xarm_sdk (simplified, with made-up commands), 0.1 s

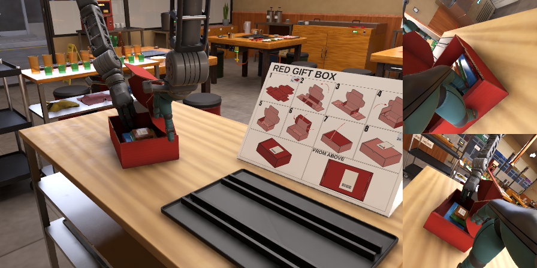R 42 -359 965, 7 20 -98, 34 92 21, 96, tips 15 -12 123, 20 104 125, 4 106 125, -13 107 122. L 118 -42 864, 26 -8 -96, 35 94 2, 3, tips 15 -34 124, 24 -52 124, 7 -52 124, -10 -43 56. Base. Camera -430 -1031 1262, 62 69 -37, 74 -67 -1
right.set_servo_cartesian([42.2, -358.7, 965.2, 168.0, -0.1, 159.7])
right.set_gripper_position(850)
right.move_thumb(14.9, -12.0, 123.0)
right.move_index(19.6, 104.4, 124.6)
right.move_middle(3.8, 106.2, 125.3)
right.move_ring(-12.6, 107.2, 121.6)
left.set_servo_cartesian([117.8, -41.5, 863.9, 178.8, 15.7, 159.1])
left.set_gripper_position(27)
left.move_thumb(14.6, -34.3, 123.6)
left.move_index(23.8, -52.3, 124.3)
left.move_middle(7.4, -52.3, 123.5)
left.move_ring(-10.2, -43.3, 55.7)
base.move(0.0, 0.0, 0.0)

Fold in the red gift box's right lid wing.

right.set_servo_cartesian([42.4, -331.2, 968.5, 168.0, -0.1, 153.4])
right.move_thumb(15.0, -12.1, 123.3)
right.move_index(22.3, 106.1, 124.3)
right.move_middle(3.8, 106.5, 125.8)
right.move_ring(-12.5, 107.4, 121.6)
left.set_servo_cartesian([118.3, -37.8, 853.9, 178.5, 15.6, 159.0])
left.set_gripper_position(0)
left.move_thumb(19.3, -68.0, 107.7)
left.move_index(19.7, -38.9, 118.1)
left.move_middle(4.7, -38.4, 116.3)
left.move_ring(-10.2, -43.4, 55.7)
